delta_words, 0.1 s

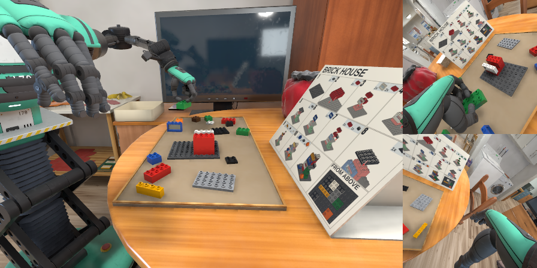R -182 47 273, 0 100 0, 90 0 -43, 96, tips 15 -12 123, 21 106 124, 4 107 126, -13 107 122, -28 104 102. L -68 149 753, 0 100 0, -91 0 42, 8, tips 18 -30 107, 18 -62 108, 7 -44 63, -10 -43 56, -22 -41 51. Base. Camera 287, -1 34 94, 100 3 0

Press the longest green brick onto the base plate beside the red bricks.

R right 0t500500500m500500500 L right 1 near 20 ccw 16 close 8t500498499i501504498m500500500r500500500l500500500 B500500500
